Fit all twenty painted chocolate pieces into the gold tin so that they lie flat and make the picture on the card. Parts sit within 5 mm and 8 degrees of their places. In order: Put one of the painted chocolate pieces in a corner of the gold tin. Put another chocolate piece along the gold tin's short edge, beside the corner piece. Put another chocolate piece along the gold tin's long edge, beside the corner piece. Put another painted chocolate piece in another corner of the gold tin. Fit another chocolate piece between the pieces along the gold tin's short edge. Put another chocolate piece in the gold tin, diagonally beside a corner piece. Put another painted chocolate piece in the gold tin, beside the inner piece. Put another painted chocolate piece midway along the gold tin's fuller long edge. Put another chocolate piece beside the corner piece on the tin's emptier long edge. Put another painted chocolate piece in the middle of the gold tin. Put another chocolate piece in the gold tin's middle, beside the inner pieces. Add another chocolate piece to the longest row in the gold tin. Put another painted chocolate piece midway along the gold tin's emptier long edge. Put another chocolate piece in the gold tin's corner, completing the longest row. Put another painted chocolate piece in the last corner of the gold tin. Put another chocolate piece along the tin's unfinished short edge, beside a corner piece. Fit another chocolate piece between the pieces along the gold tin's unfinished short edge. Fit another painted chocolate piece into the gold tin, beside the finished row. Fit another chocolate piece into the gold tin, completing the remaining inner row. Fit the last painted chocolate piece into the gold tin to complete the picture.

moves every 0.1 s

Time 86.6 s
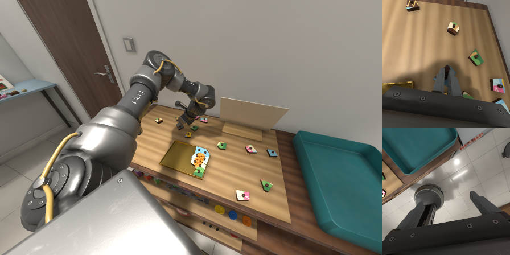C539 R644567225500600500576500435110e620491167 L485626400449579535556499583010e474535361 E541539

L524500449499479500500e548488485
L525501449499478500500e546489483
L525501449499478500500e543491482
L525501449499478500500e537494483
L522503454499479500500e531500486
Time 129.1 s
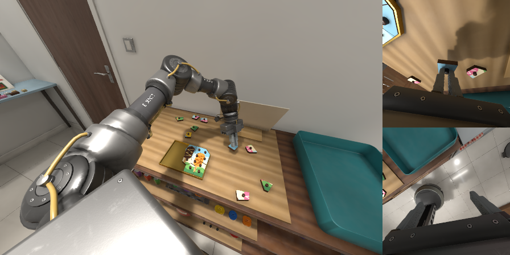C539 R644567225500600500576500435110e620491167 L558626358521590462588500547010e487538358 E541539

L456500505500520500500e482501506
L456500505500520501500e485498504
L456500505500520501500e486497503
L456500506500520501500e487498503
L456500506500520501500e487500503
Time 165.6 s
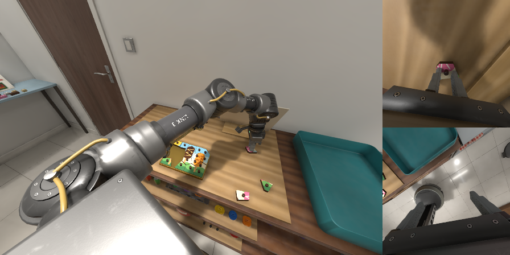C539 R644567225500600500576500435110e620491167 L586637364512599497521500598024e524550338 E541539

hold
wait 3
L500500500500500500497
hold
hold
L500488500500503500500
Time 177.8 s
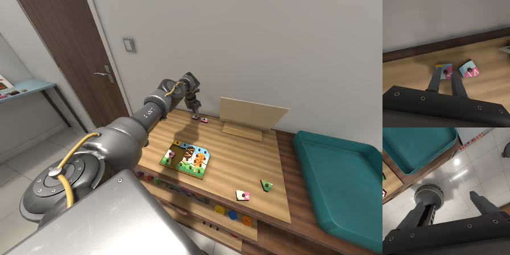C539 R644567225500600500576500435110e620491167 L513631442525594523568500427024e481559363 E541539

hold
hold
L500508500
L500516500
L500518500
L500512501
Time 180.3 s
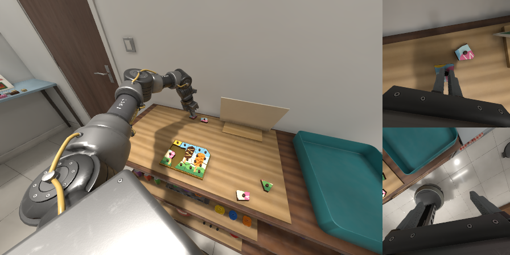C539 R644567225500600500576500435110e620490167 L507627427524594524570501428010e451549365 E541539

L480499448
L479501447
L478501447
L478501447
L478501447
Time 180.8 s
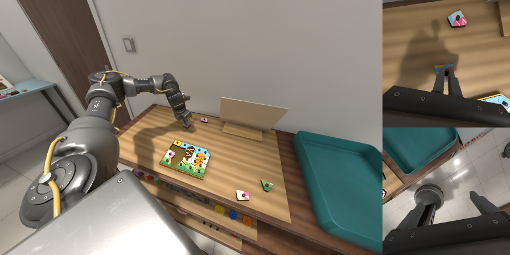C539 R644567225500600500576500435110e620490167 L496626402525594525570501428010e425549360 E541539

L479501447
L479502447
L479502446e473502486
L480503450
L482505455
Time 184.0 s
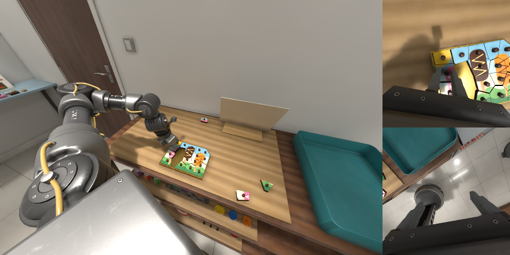C539 R644567225500600500576500435110e620491167 L481634365524594524571500430024e405555350 E541539

L506482510500494500500
L514486520500496500500
L523492533500497500500e525489514
L528495541500497500500e531488516
L531497545501496500500
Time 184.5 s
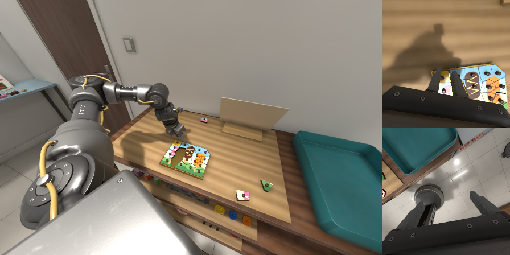C539 R644567225500600500576500435110e620490167 L490628379522594526576500435024e414551355 E541539

L531499545501496500500
L531500544500497500500
L531500545500497500500
L531500545501497500500
L531500545501497500500
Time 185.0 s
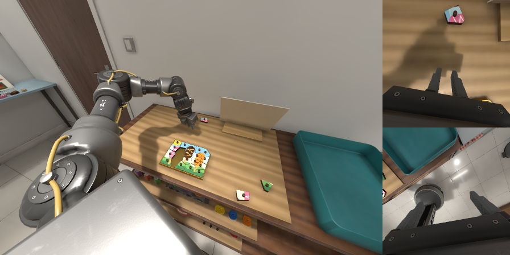C539 R644567225500600500576500435110e620490167 L505628401520594527580500440024e433549362 E541539

L531499545501497500500e546497509
L531499545501497500500e549497507
L531500545501496500500
L530502544501496500500
L528503540501497500500
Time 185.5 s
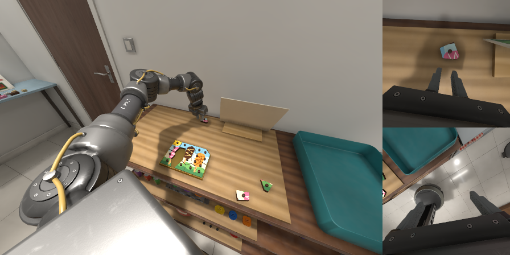C539 R644567225500600500576500435110e620491167 L520629423519594528583500444024e459549365 E541539

L523504534501497500500
L517503526501497500500
L512503519
L507504510500499500500
L502505504500499500500
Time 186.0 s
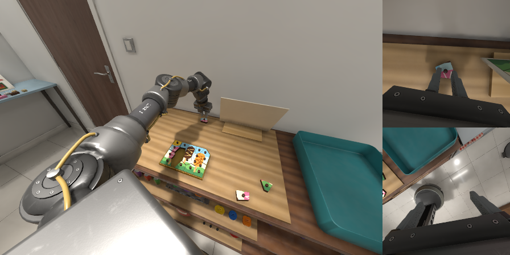C539 R644567225500600500576500435110e620491167 L527631433518594529585500447024e480554363 E541539

L500503501
hold
hold
hold
L501508501
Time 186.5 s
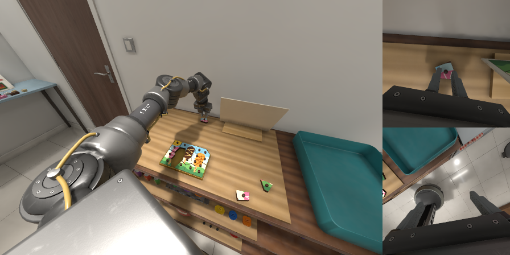C539 R644567225500600500576500435110e620491167 L527631433518594529585500447024e481554363 E541539

L501516501
L501517501
L500511501
L499505500
L499502500
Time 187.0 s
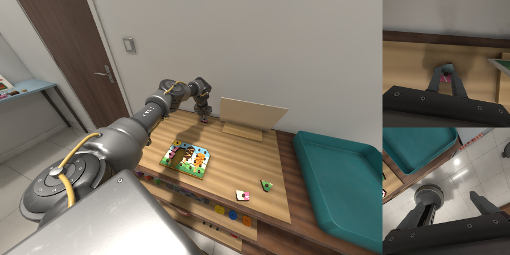C539 R644567225500600500576500435110e620491167 L527637433518594529585500447024e483558362 E541539

L500500500
L500500500500500500484
hold
hold
hold
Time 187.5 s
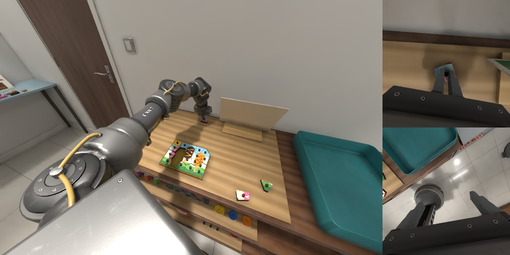C539 R644567225500600500576500435110e620491167 L528637433518594529585500447010e483559362 E541539

hold
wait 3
L500488500500503500500
L500478499500507500500
L497476493500513500500
L493483484500517500500
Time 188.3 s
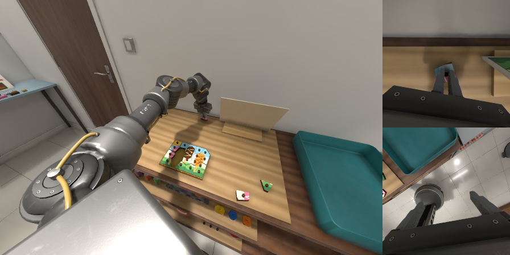C539 R644567225500600500576500435110e620491167 L527631433520594527580500440010e479554363 E541539

L489488475500519500500
L486490469500520499500
L484493465500521499500
L483497464499522500500
L483500463499522500500
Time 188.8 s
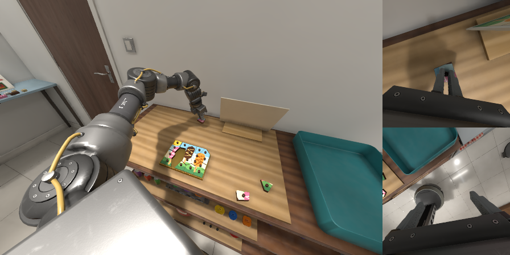C539 R644567225500600500576500435110e620491167 L521627418529594520555501416010e455548365 E541539

L483500464499521500500
L482501464499521500500e464494495
L482500463499521500500
L482500463499521500500
L482500463500522500500
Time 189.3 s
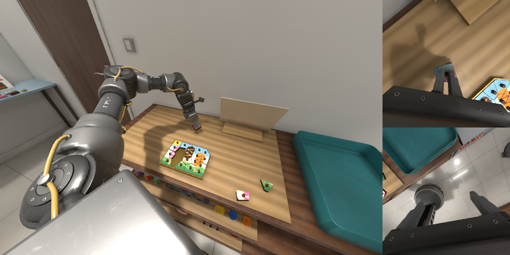C539 R644567225500600500576500435110e620491167 L512626400534594508522500402010e438546363 E541539

L482500464500522500500
L482500463499521500500
L482500463499521500500
L481500463499521500500
L481500464500521500500
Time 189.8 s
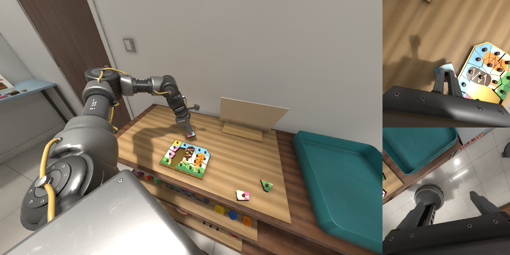C539 R644567225500600500576500435110e620490167 L503627382534594496485501401010e425546359 E541539

L481500464499521501500
L481501464499522501500
L482502465499521500500e485499493
L483503468500521500500
L486503472500521500500
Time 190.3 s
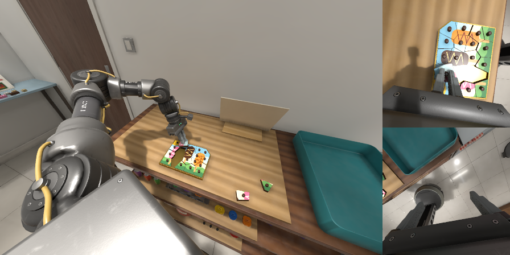C539 R644567225500600500576500435110e620491167 L494627365530594484451501413010e416547356 E541539

L489502479499519500500
L492502485499515500500
L496503492499509501500
L498504496
L500503499500501500500
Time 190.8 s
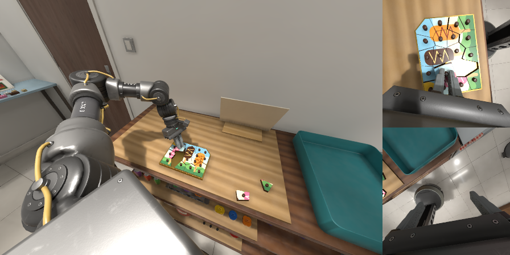C539 R644567225500600500576500435110e620490167 L490629358525594477433500426010e416547355 E541539

hold
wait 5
L501499500
hold
hold
L500500500
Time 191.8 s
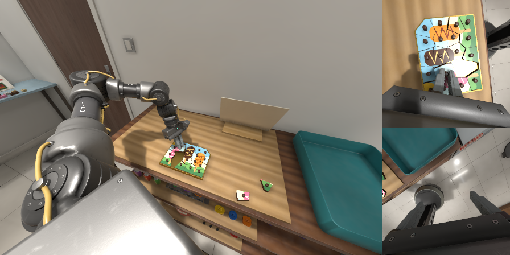C539 R644567225500600500576500435110e620490167 L490629358526594477433500426010e416547355 E541539

hold
L500503500
L500508500
L499511500
L499512500
L499511501
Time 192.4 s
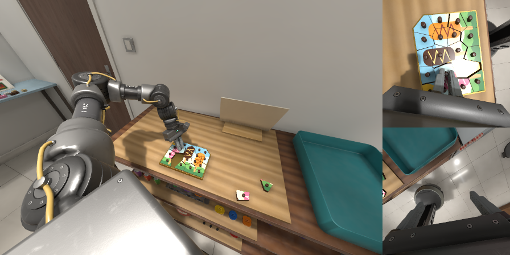C539 R644567225500600500576500435110e620490167 L490633358526594477433500426010e416549356 E541539

L499508502
L498506502
hold
L500502500
hold
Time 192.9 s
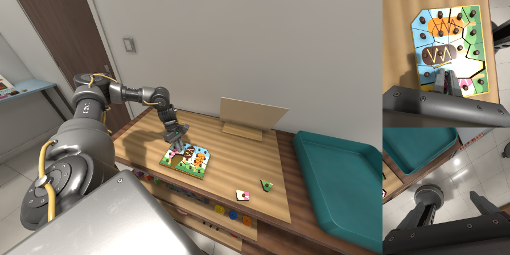C539 R644567225500600500576500435110e620490167 L490636359526594477433500426010e417550356 E541539

hold
hold
L500500500500500500514
hold
hold
hold
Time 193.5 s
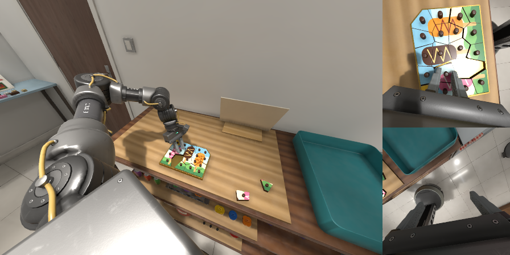C539 R644567225500600500576500435110e620490167 L490636359526594477433500426024e417550356 E541539

hold
hold
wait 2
L499491500503500503500
L500483500504500505500
L509481492504500505500
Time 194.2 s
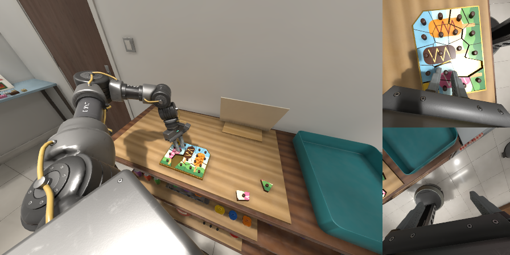C539 R644567225500600500576500435110e620490167 L490632358522596480433500425024e418548356 E541539

L520486483503500503500
L532492472502500502500e533486510
L540496466502500502500
L544498462502500502500
L545499460501500502500
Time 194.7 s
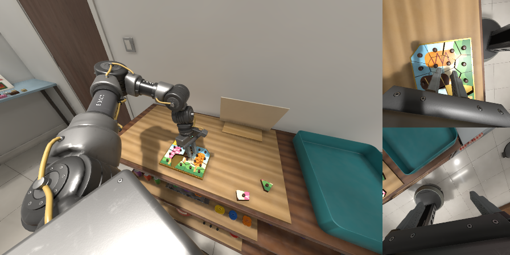C539 R644567225500600500576500435110e620490167 L507628343518597485433500425024e435542361 E541539

L544500461501500502500
L544500461501500502500
L544500462502500502500e569490500
L545500461e569490495
L545500461502500501500
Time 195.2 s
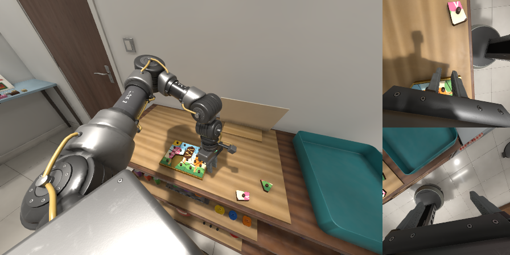C539 R644567225500600500576500435110e620491167 L529629324514598487433500425024e467538363 E541539

L545500461502500502500
L544500462502500502500
L543500462501500502500
L539502466501500501500
L533503471502500501500e547499475
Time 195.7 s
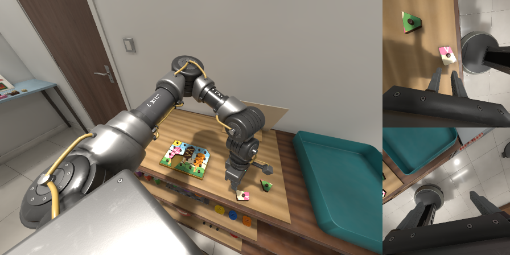C539 R644567225500600500576500435110e620491167 L550630306511599490434500425024e500537353 E541539

L525503478502500501500e536498478
L518503484502500501500
L509504492
L503504497
hold
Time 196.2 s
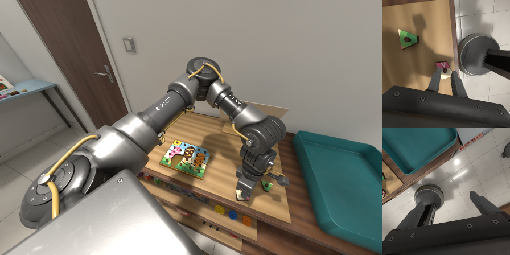C539 R644567225500600500576500435110e620491167 L556631300509599492434500425024e511537346 E541539

hold
hold
hold
L500506502
L499512503
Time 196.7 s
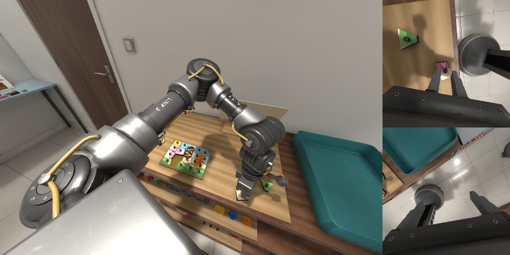C539 R644567225500600500576500435110e620491167 L556633301509599492434501425024e511538346 E541539

L499515502
L499512501
L500508500
L500504500
hold
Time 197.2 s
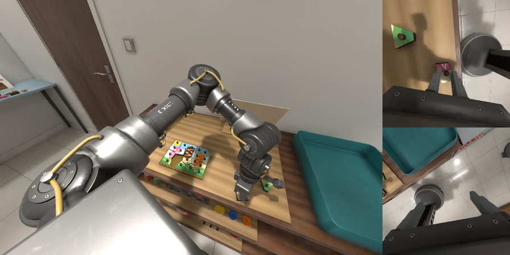C539 R644567225500600500576500435110e620491167 L556637301509599492434501425024e512542347 E541539

hold
L500500500500500500484
hold
hold
hold
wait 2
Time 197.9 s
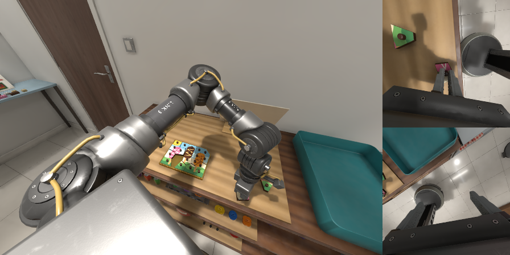C539 R644567225500600500576500435110e620491167 L556637301509599492434501425011e512542347 E541539

L500489500499497500500
L499478500499493500500
L497478503500488500500
L492487505500484501500
L489491508500481501500
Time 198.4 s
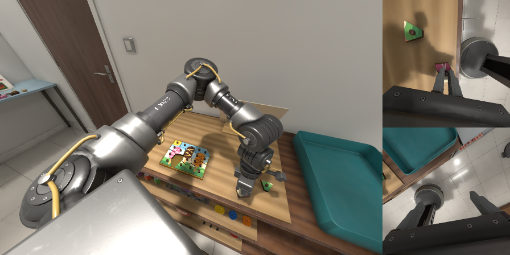C539 R644567225500600500576500435110e620491167 L555630302510599493445500416011e509537348 E541539

L486491511500480500500
L484492513500479500500e484491507
L482494512500479500500
L482497513500479500500
L482499513500480500500
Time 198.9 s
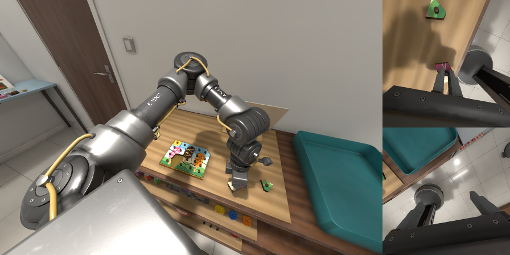C539 R644567225500600500576500435110e620491167 L547627308512599497478500403011e501534351 E541539

L483500513500480501500
L483500513500479501500
L482500513501479500500
L482500513501480500500
L482499513500480500500
